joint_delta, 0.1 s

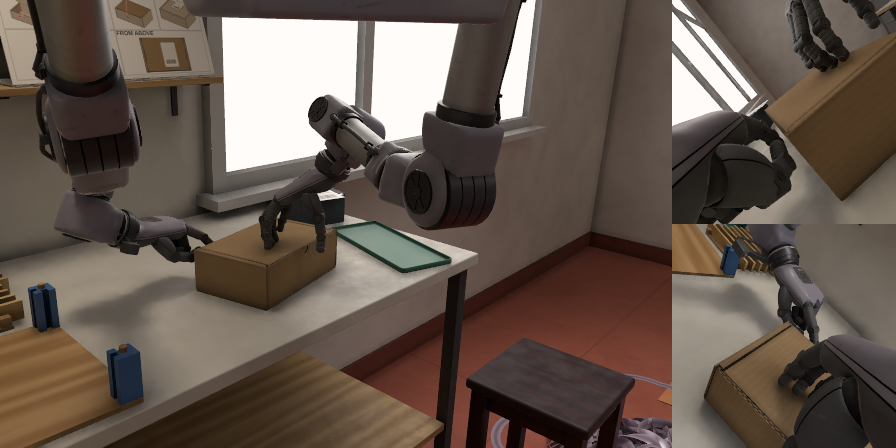R joints 2 -3 103 27 -83 -44, 435 -166 98, -10 5 -99, 68 74 -3, 78, tips 15 1 125, 25 93 126, 5 94 125, -15 94 122, -38 92 108. L joints 32 -8 39 61 -58 -95, 559 -4 32, 15 -39 -91, -32 85 -42, 0, tips 33 -78 94, 26 -110 121, 5 -40 64, -11 -37 58, -27 -36 54. Torso joints 578. Base. Camera -510 281 472, 83 -46 -31, -48 -88 3

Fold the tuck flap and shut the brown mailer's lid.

R500499488499510495499t500500500i500500500m500499500r500500500l500499501 L500500501500500500500t500500500i500499499m500499500r500500500l500501500 B500500500
